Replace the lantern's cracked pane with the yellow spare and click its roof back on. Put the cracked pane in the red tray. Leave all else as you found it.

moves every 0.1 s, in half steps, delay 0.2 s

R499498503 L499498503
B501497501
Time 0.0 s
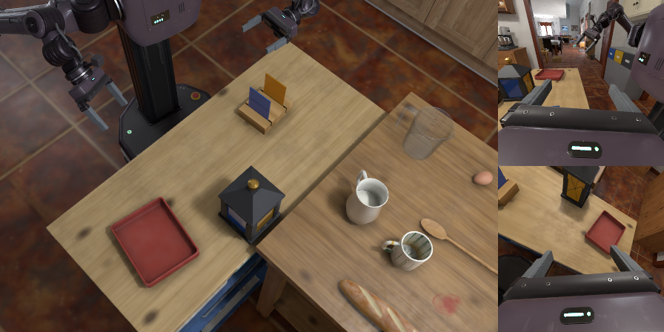C561 R418768434554573459474468409110e320745495 L515769510422507438439507579110e534788617

B503488502
L497500499 B505475504
B507464505
B509455507
B511447508
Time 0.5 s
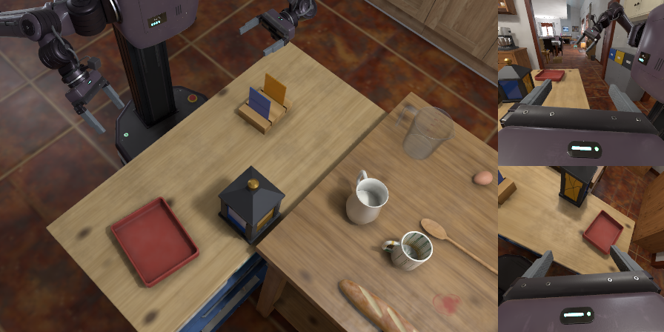C561 R415767430554573459475468409110e317745490 L511769506422507438438506578110e530788614

R498500501 B513442509
B513441509
B513442510
B512444509
B511449508
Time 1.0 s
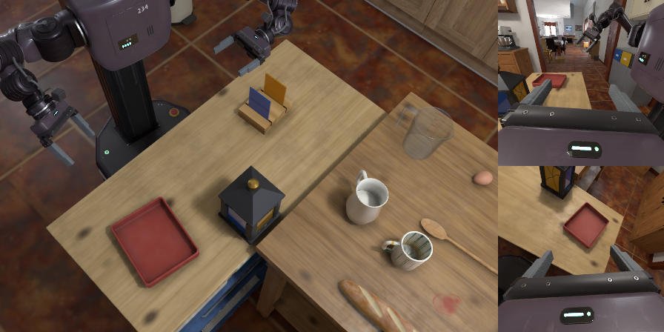C561 R396768402556573462478468408110e296745458 L490769482424507435435506576110e504788591

B509458507
B507468505
B504478503
B502490502
hold
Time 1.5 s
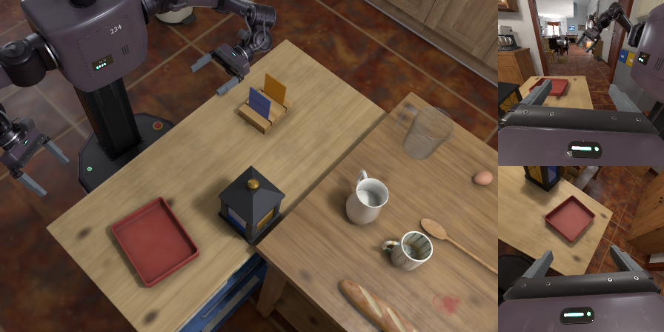C561 R385768385557573463481469407110e283745439 L477769467426507433434506574110e488788576

hold
hold
hold
hold
hold
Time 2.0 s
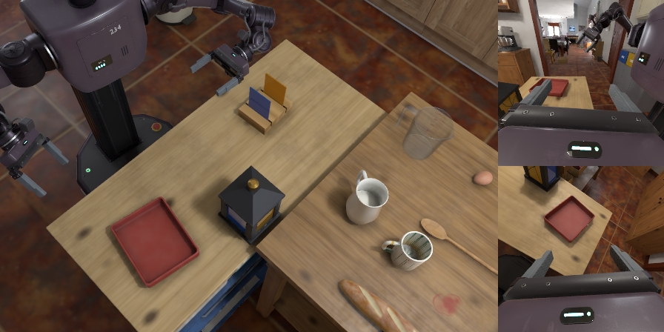C561 R386768385557573463481468407110e283745438 L477769468426507433433507574110e488788576

hold
hold
R499496503 L499496503
R498488501e501490497 L498488501e502490499
R498476501e501476497 L498476501e500476500
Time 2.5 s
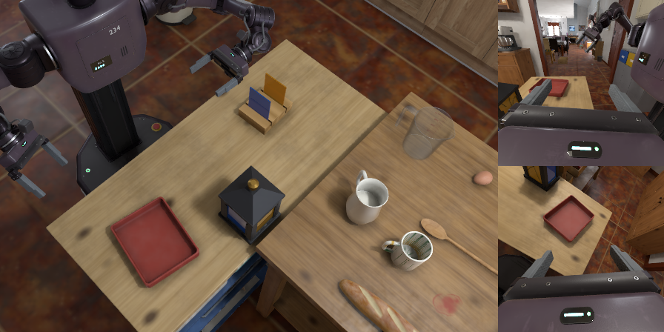C561 R386767385557573463481468407110e283745438 L477769467426507433433507574110e488788576

R499464503e501462497 L499464503e500462500
R499454503e501456497 L499454503e502456499
R499448503e503456492 L499448503e504456498
R498450501e503458492 L499450503e504458498
R498456501e501460497 L498456501e502460499
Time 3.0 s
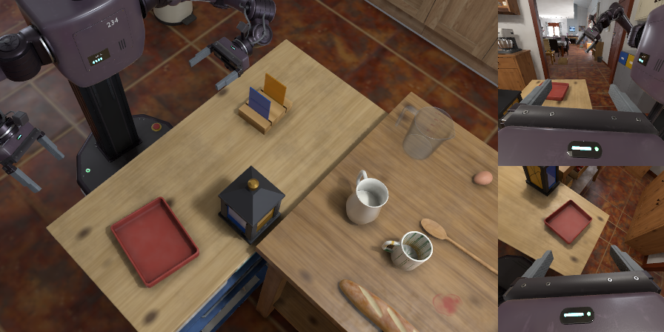C561 R386758385557573463481468407110e283738438 L477760467426507433433507574110e488781575

R498462501e500462500 L498462501e500462500
R499462503e500462500 L497462504e500462500
R499460503e501462497 L499462503e500462500
R499462503e501462497 L498462501e502462499
R498462501e501462497 L498462501e502462499
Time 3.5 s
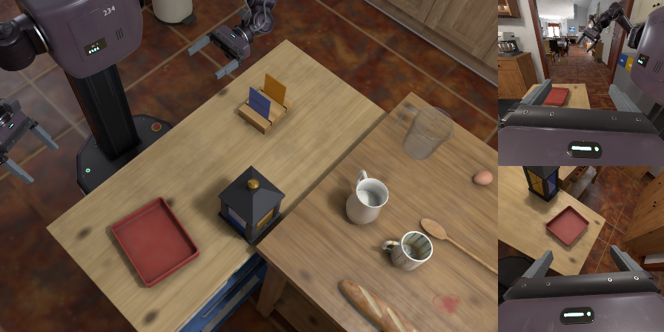C561 R386746385557573463481468407110e284725437 L477747467426507433433507574110e489768575

R498464501e500462500 L499464503e500462500
R499464503e500462500 L499464503e500462500
R497462504e500462500 L499462503e500462500
R496466502e499462503 L499466503e500462500
R498476501e498466505 L498476501e498464501
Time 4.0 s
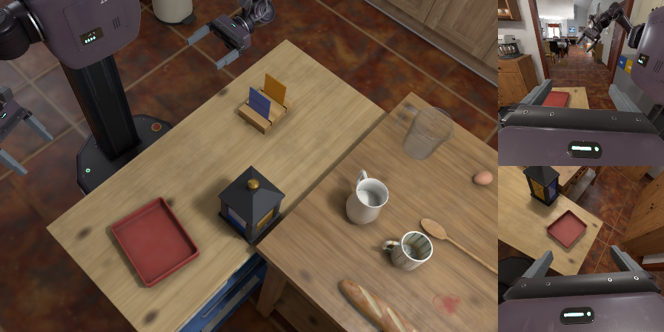C561 R386735385557573463481468407110e284714437 L477737467426507433433507574110e489758575

hold
hold
L499500503
hold
R499498503
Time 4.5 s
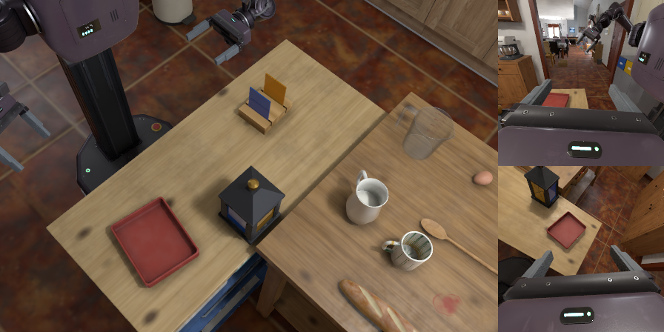C561 R386733385557573463481468407110e283710438 L477734467426507433433506574110e488753576

R504500500
R523512489
R549524476500500500496
R569534464503502501500 L500498500
R580540459503502501494
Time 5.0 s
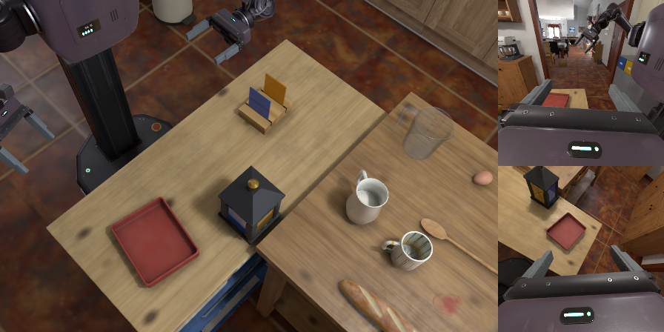C561 R389735383557573463481468407110e284709435 L477734468426507433433507574110e488753576

R584542457
R584542457500502500500
R585540459502502499497
R585540461502502499494
R587540464502504499500
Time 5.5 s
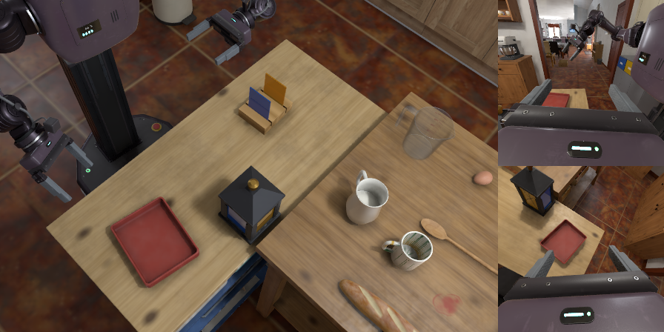C561 R412746371556575464480470407101e300710410 L477734467426507433433507574110e488753576

R592540469502504499496e593524444
R594538474503504501500e594520450
R596534482504504500495
R597532493504504500500
R598528501507506501494
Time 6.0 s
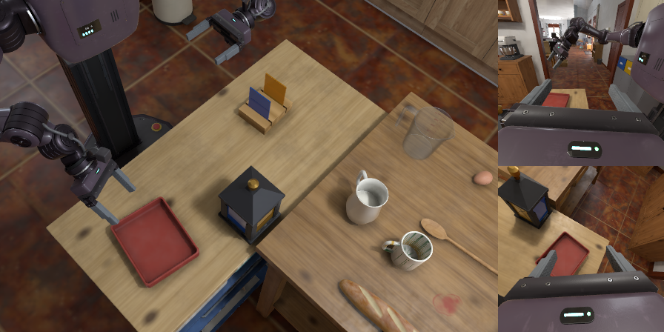C561 R441759362555576466477475406089e330718391 L477734467426507433433507574110e488753576

R600524509507508501500
R599522516509508500493
R599518525510508502500
R597514535510508502493
R595508545512508501500
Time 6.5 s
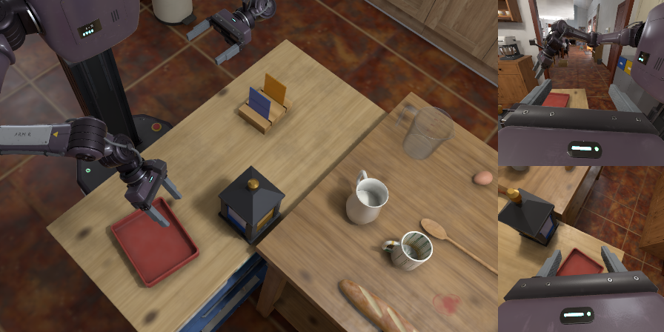C561 R466766364552580469472481406076e353722387 L477734467426507433433507574110e488753576

R591506549513510500493
R587502556512510501500
R582500560512510501493
R580500564514510502500
R574498560514510502497
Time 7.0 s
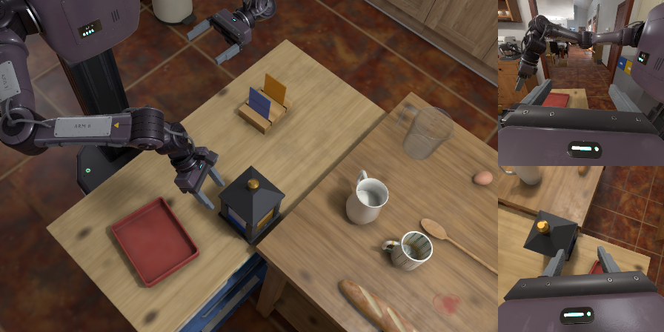C561 R492769377547584474464492407056e383721393 L477734467426507433433507574110e488753576

R558498550509508500500
R539498534506504499500
R517496516
hold
hold
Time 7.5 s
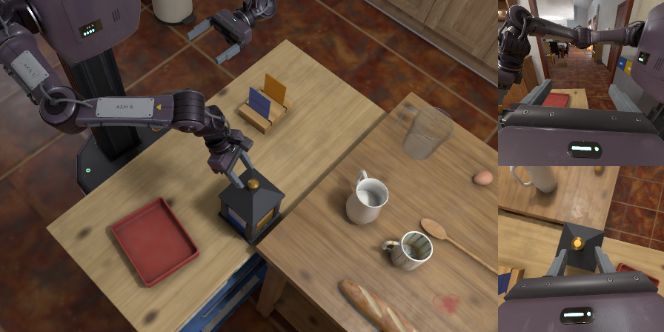C561 R509769390544587479458500409052e403717405 L478734468426507433433507574110e488753576

R496500500
hold
hold
R495498503
hold
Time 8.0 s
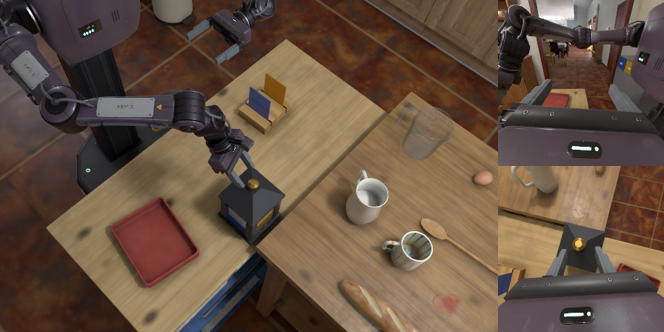C561 R509769390545587480458500409052e404717405 L477734467426507433433507574110e488753576

hold
hold
hold
R507514501
R515532499500500500496
R519540498
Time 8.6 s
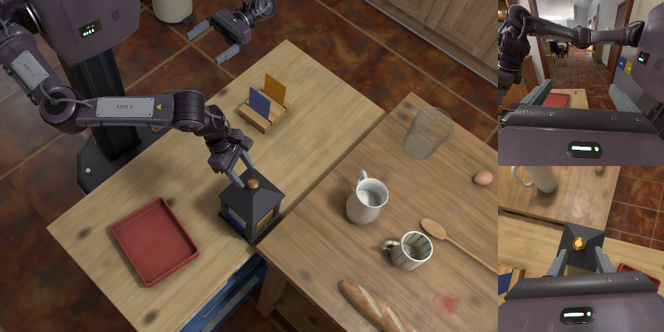C561 R509769390545587479458500409052e404717406 L477734467426507433433507574110e488753576

R520540495500500500492
R516536492
R512530492
R505516497
hold
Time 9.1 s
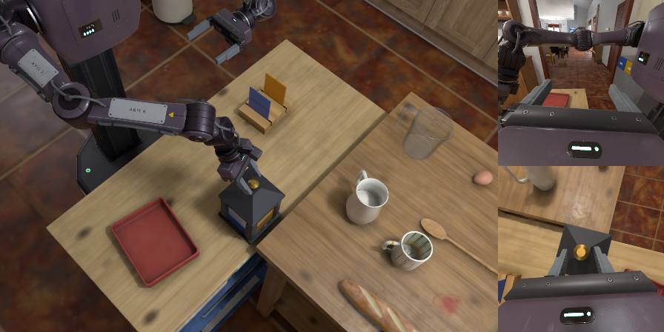C561 R515780389544587480458500409044e410720411 L477734467426507433433507574110e488753576

hold
R496496500500500500460
R496498500500500500460
R496498502500500500470
hold
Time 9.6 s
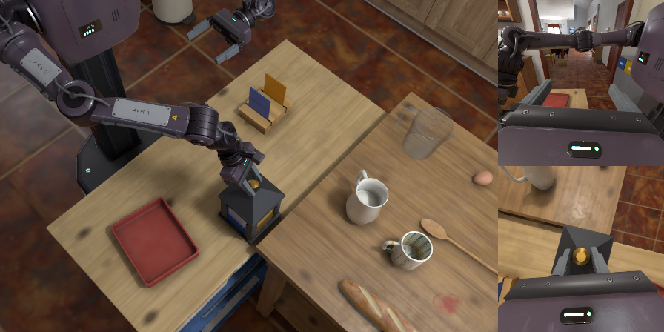C561 R516782389544587480458500409030e410720412 L477734467426507433433507574110e488753576

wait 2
R496482502
R496464502
R495456503
R495462503
R494476501
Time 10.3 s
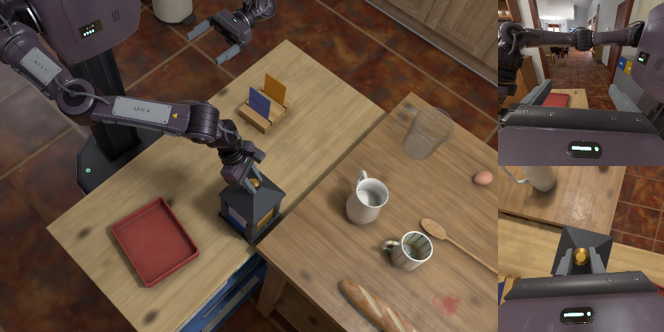C561 R516779389544588480458500409029e411718412 L478734467426507433433506574110e488753576

hold
hold
hold
hold
R494496501
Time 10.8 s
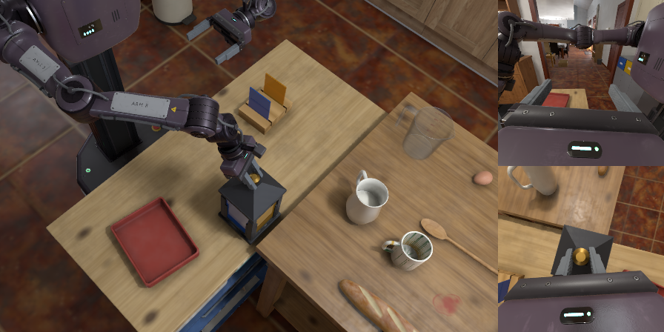C561 R516774389544588480458500409029e411716412 L477734467426507433433507574110e488753576

R491494500
hold
hold
hold
hold
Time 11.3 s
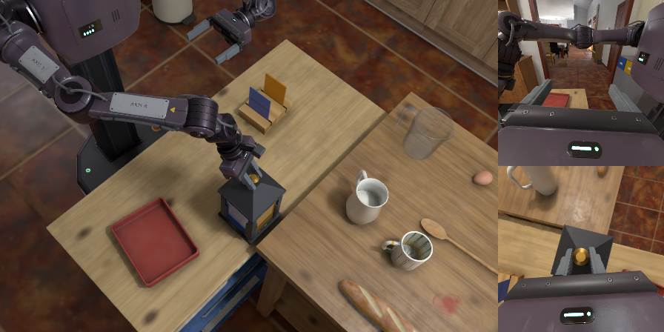C561 R515774388544587480458500409029e410716411 L477734467426507433433507574110e488753576

R474498484499504498500 L508508476503500496497
R453496463499506498500 L519516448507500492491
R438498446500508500500 L526522430511498490500
R432500442500510500500 L530526421513496489484e559466443
R429498441500510500500 L533530422512496488500e552486419
R429496441500510500500 L535532421514498487500e545492405
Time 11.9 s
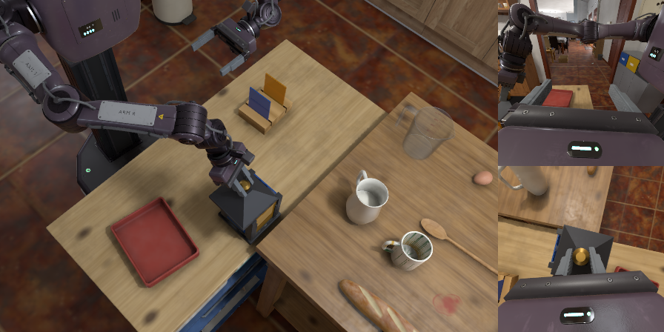C561 R506774380543587477453500411029e400719402 L482738455427515434434506575103e500745567

R426496440500510500500 L532536415517498485492e541480402
R422498436500512500500 L531542412518496482500e541464405
R418496431500512500500 L532546411519496480490e535456403
R418496431500512500500 L531552412523496478500e528448397
R419496430500512500500 L528556415524496477489e518446396
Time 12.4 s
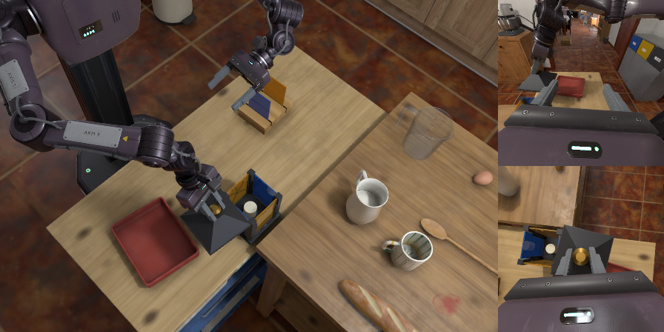C561 R486774362541587472444500417029e383721393 L493749432431534436433504574079e511739542

R420498432500512500500 L522560422525496474500e509442400
R419498433500512500500 L517564434526494472489e502450403
R419496433500512500500 L511562446528494471500e491454409
R421496434500512500500 L505562455529496473489e481462409
R424496435500512500500 L503562461527496473500e474466410
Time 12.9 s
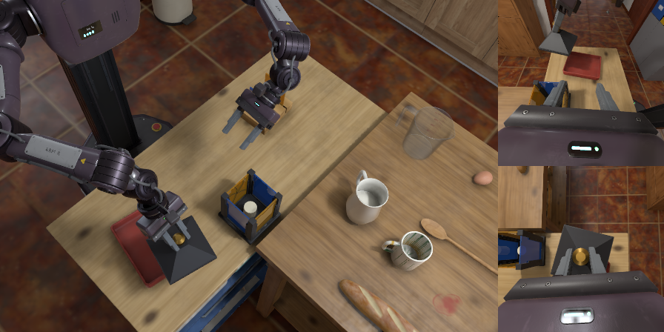C561 R464774342537587468435500424029e367721388 L500766411444563446431502572054e513725517

R432496442500510500500 L502566463527496473490e464472408
R446498457500508500500 L503568465527496473500e453476403
R465498475 L505568473523496478497e451484413
R485496492 L504556485513496485500
R496494502 L501540497505498493500
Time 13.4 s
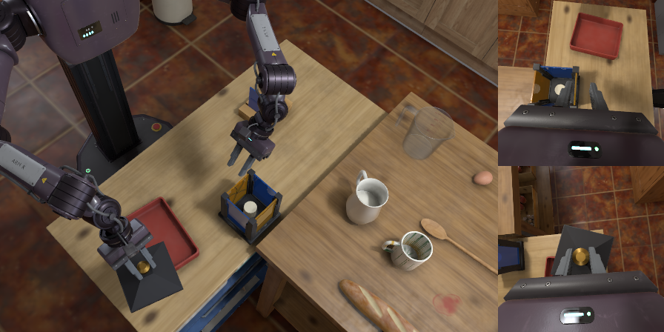C561 R448774327534587465429500430029e359720387 L502783400462584462429499571033e506719498

L500520504501500497500
hold
hold
hold
hold
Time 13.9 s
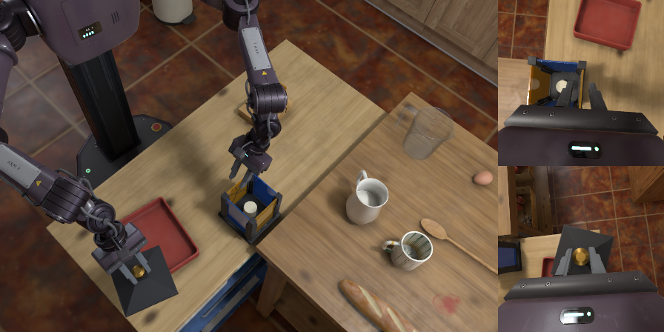C561 R446774325534587465429500430029e359720387 L503792398468589467428500570030e502719492

hold
R503496505 L495498507
R503496507
L497498508
hold
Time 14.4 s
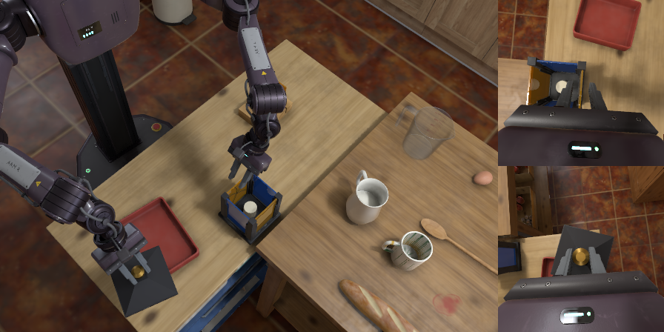C561 R446774325534587465429500430029e359720387 L502792398468589467428500570030e502719492

hold
L498500505500500500496
L498516505
L498532505500500500491
L497540504
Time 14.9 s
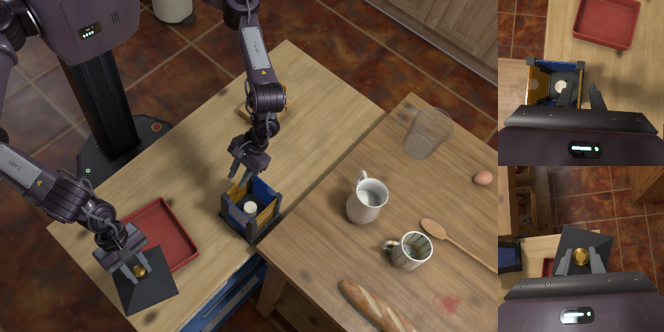C561 R446774325534587465429500430029e359720387 L502793398468589467428500570030e502720492

L497540504500500500491
L498538505
L498530505
L498516505
hold
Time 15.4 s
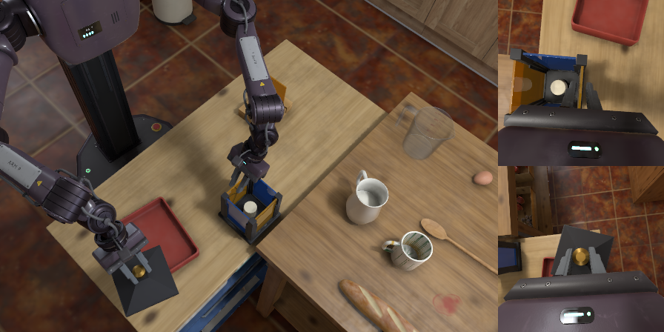C561 R447774325534587465429500430029e359720387 L502804398468589468428500570019e500724490

hold
L498498505500500500481
hold
hold
hold
hold
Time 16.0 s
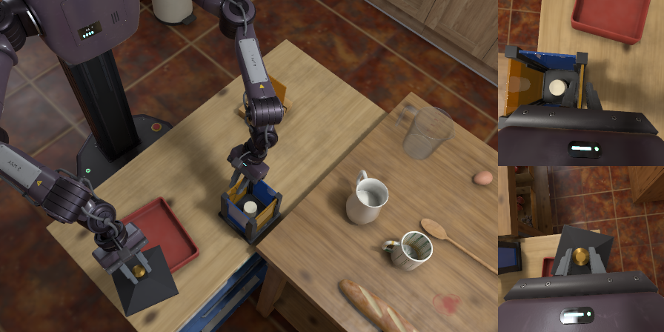C561 R446774325534587465429500430029e359720387 L502805398468589468428500570016e500725490

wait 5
L499498507
hold
hold
hold
L498472505
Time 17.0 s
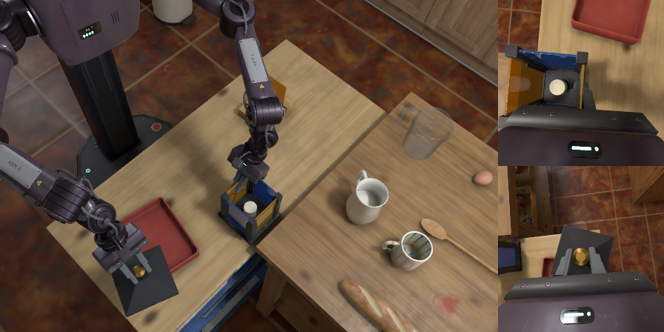C561 R446774325534587465429500430029e359720387 L502805398468589468428500570004e500725490

L498444505
L496428506
L497426508
L498426505
L498426505e497456493
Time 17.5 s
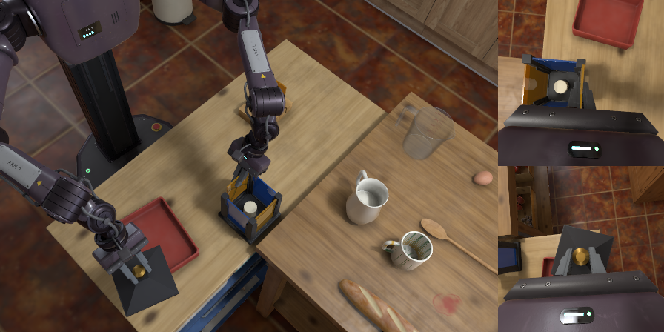C561 R447774325534587465429500430029e359720387 L502791398469589467428500570004e502718492

L498418505e499446494
L495412504e497442495
L479414494494504496500e489450492
R498498505 L459426480489508492500e489458492
L436454464484514490500e488474488
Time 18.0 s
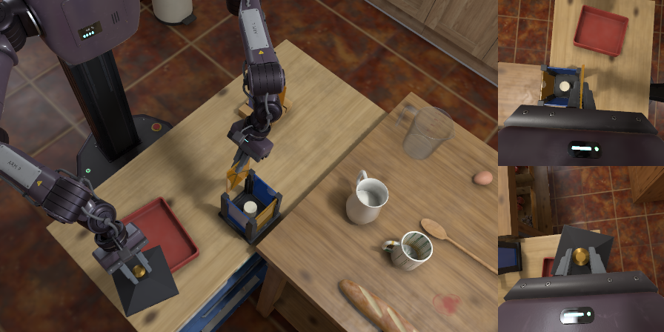C561 R447773325534587465429500430029e359720387 L501769397469589466429502570004e503705494

L419480452479518488500
L413506449478518486500
L416520450478518486500
L420534454478518486500
L424546457479516488500
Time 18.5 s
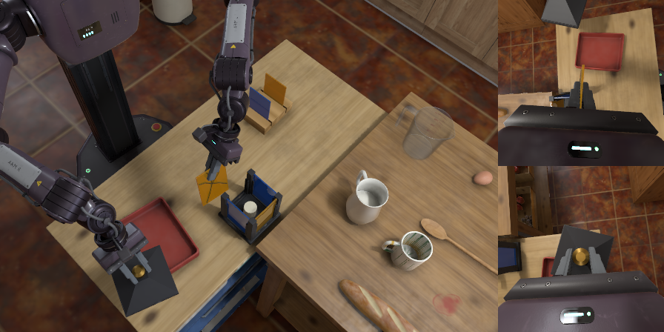C561 R446774325534587465429500430029e359720387 L480765384474586456442523578004e501703490

L429556459481514489500
L432564462481514489500
L436568464481514489500
L439568465481514489500
L444570467484512490500
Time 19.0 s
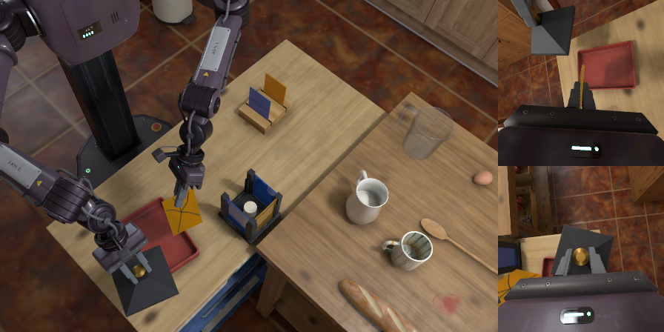C561 R446774325534587465429500430029e359720387 L460782371475579445458543580004e495713482

L446568471484512490500
L457554476488510493500
L472538484491506495500
L487518495
L497504504
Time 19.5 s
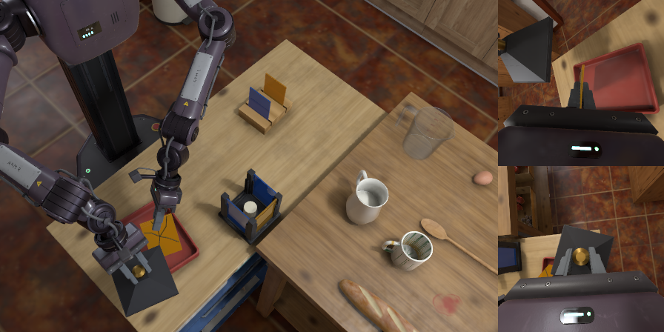C561 R446774325534587465429500430029e359720387 L447797363475575438469554578004e487722476

L503498505499500498500
hold
L499500503
L499512503
L498528505
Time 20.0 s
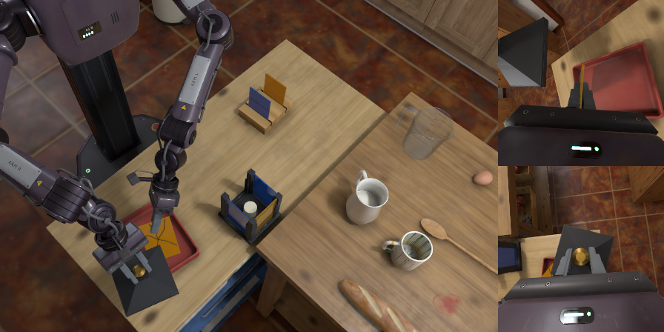C561 R447774325534587465429500430029e359720387 L446799362476574437470556577004e485724475

L498536505
L498536505
L498532505497502499500
L498528505500502500516
L500514504500500500500
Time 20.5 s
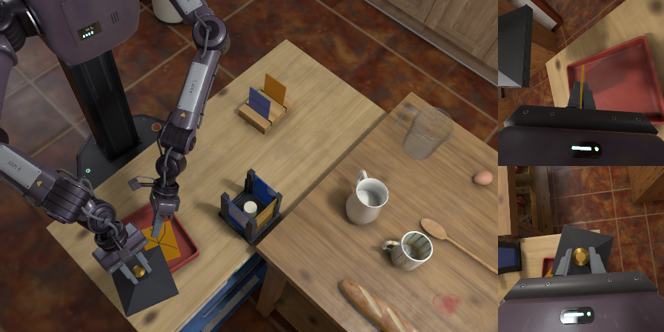C561 R446774325534587465429500430029e359720387 L446809362476574437471556577004e483729475

hold
hold
hold
hold
L498500505500500500527
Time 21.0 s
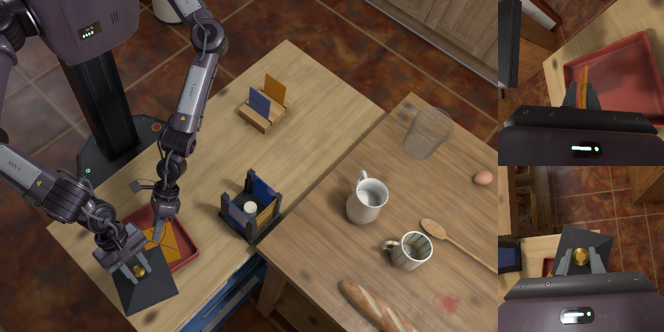C561 R446774325534587465429500430029e359720387 L446811362476574437471556578020e482730474

L496516511
L494534519500500500525
L494542521
L494542521
L494536521
